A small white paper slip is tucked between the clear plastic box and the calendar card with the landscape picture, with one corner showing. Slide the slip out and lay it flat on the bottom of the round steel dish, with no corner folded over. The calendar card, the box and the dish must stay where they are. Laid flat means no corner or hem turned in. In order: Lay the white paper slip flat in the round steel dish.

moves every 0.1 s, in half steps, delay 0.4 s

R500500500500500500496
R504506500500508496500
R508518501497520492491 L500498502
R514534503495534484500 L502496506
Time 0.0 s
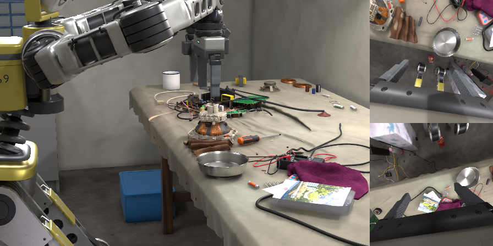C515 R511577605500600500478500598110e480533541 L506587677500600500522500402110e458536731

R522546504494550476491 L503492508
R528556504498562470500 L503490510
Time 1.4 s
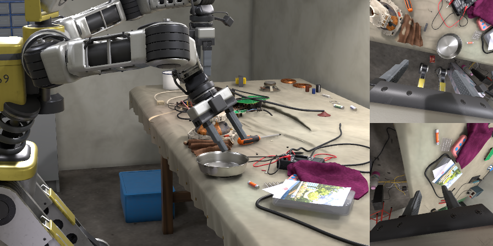C515 R528612608554581477579460547051e489543552 L509579686500600500522500402110e455534733

R524550504533536457500 L503490510
R518536503525526468500 L503492508
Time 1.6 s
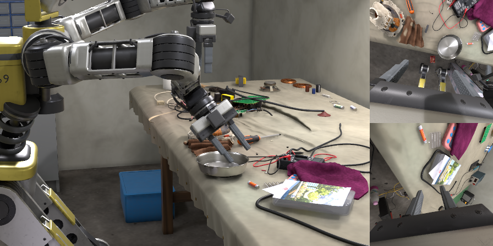C515 R532619608563573473578443525042e492549556 L509577688500600500522500402110e455533734

R512524503516516479500 L502496506
R508512501509508487500 L500498502
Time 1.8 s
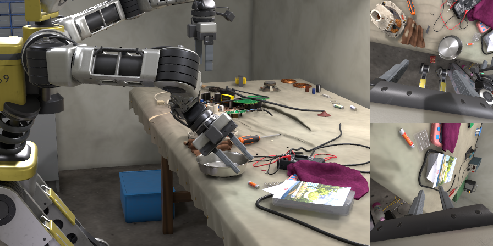C515 R535626609570564470568427504035e494556560 L510576689500600500522500402110e454533734

R502506500504502496497
hold
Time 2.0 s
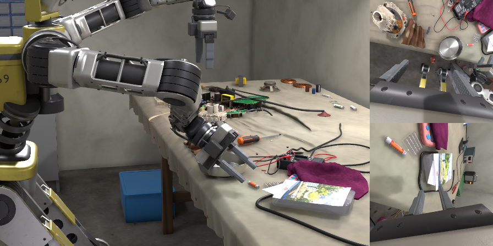C515 R537631609576557468556418487035e494564563 L510575690500600500522500402110e454533734

hold
hold
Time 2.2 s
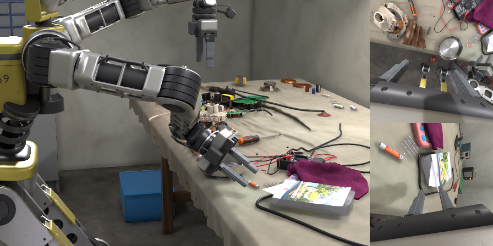C515 R538634609578554467550416480035e494568565 L510574691500600500522500402110e454533734

hold
R518510497500502500500
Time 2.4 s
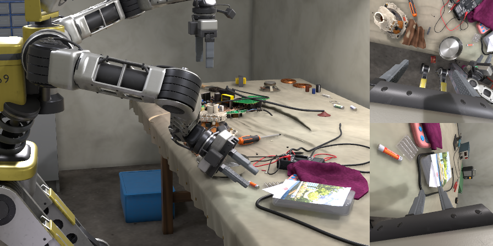C515 R539634609578553467549415479032e494569565 L510574691500600500522500402110e454533734

R533520491
R535522491
R531516489500500500497
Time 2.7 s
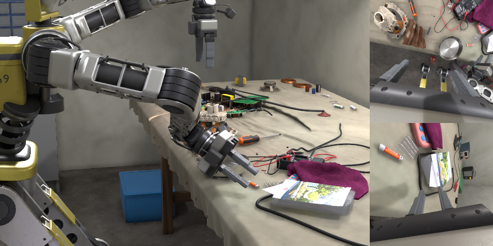C515 R539634609578553467549415480032e494568565 L510574691500600500522500402110e454533734

R529510490
R525508490
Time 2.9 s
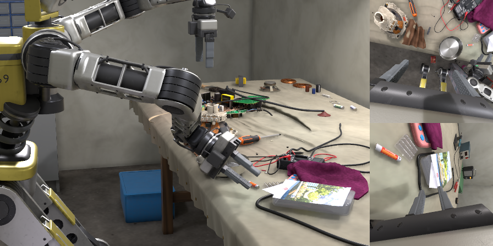C515 R541635609578553466549415479032e494569565 L510574691500600500522500402110e454533734

R514504495
R504500498
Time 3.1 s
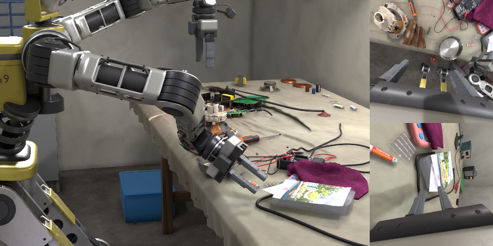C515 R545638608578553466549415479031e494570565 L510574691500600500522500402110e454533734

hold
R500500500500500500471
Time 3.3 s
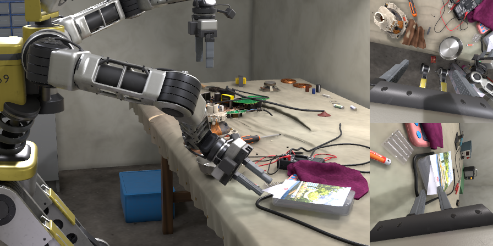C515 R548639606578553466549415479029e494570565 L510574691500600500522500402110e454533734

hold
hold
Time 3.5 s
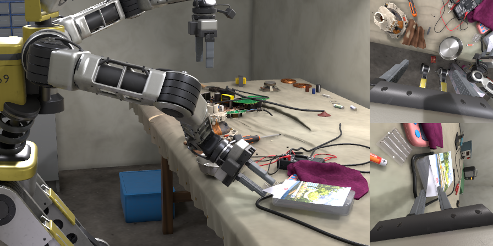C515 R549639606578553466549415479029e494570565 L510574691500600500522500402110e454533734

hold
hold
hold
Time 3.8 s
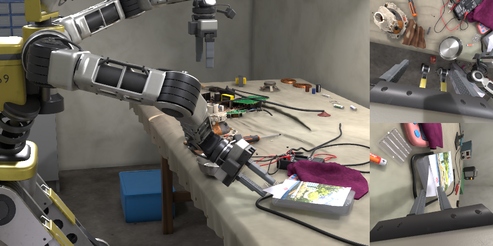C515 R549639606578553466549415479025e494570565 L510574691500600500522500402110e454533734

R485500507
R469500515
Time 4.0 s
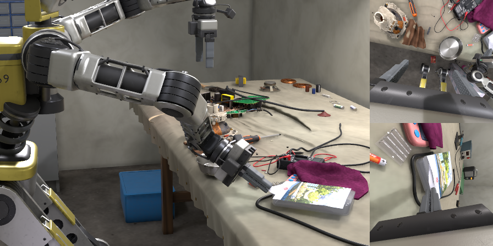C515 R549639606578553466549415479002e494570565 L510574691500600500522500402110e454533734

R463498517500498500500
R463498515e503496508
R463494515
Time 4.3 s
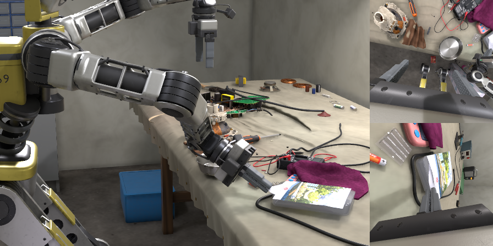C515 R549639606578553466549415479002e494570565 L510574691500600500522500402110e454533734

R465486519500498502500
R472466520502496504500
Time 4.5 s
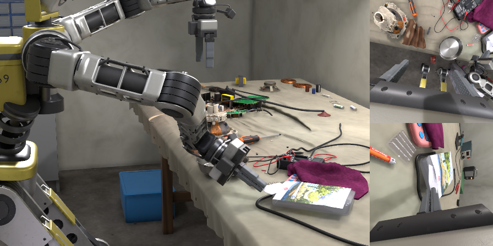C515 R545639608578553467549415479002e494571566 L510574691500600500522500402110e454533734

R478446522500494504500
R480438532500492506500
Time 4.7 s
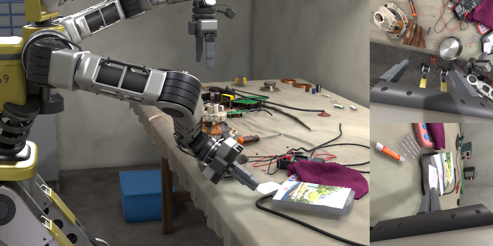C515 R541638610578553467549415480002e494571566 L510574691500600500522500402110e454533734

R479438542501488508500
R480454552499482514500
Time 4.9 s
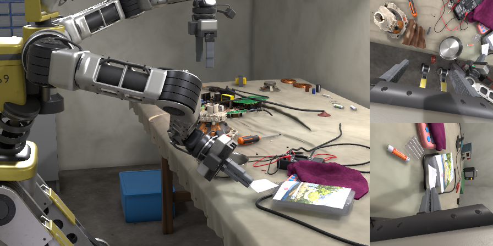C515 R537636612578554468550416480002e494570567 L510574691500600500522500402110e454533734

R479472558500478520500
R477486566500476524500
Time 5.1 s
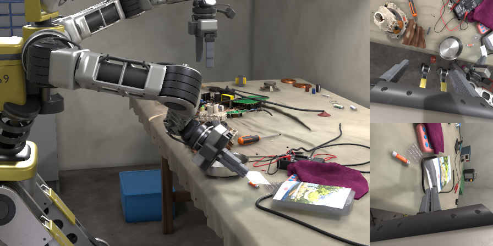C515 R535630614578555471552417481002e495567567 L510574691500600500522500402110e454533734

R478492574502474522500
R478496578502472522500
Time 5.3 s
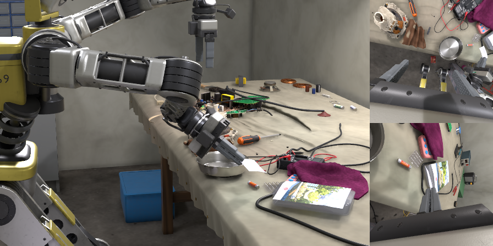C515 R532623619577558475556419484002e495563567 L510574691500600500522500402110e454533734

R476496578502470522500
R476496576504470520500
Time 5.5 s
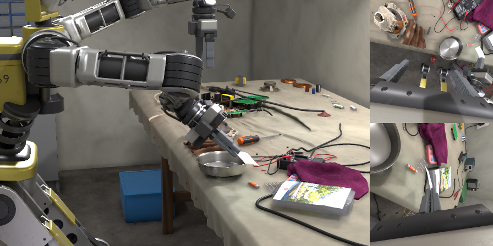C515 R530621626574564481564424489002e496561569 L510574691500600500522500402110e454533734

R476496574503472518500
R478498570503474516500
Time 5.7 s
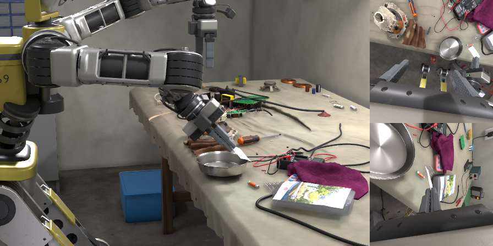C515 R528620634570570489570429495002e496559571 L510574691500600500522500402110e454533734

R483498560503476514500e502490522
R487498543503482512500
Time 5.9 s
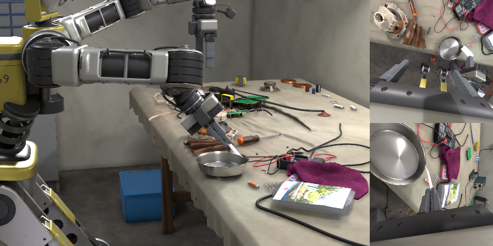C515 R525620643565576497576435503002e497558575 L510574691500600500522500402110e454533734

R490498529503488508500
R495498514
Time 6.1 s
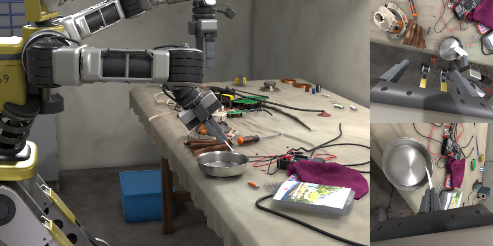C515 R522620651560580504579440510002e497558578 L510574691500600500522500402110e454533734

hold
hold
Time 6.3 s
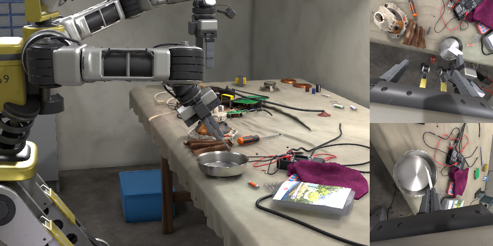C515 R521619657555583510581444517002e497557581 L510574691500600500522500402110e454533734

hold
R500520498
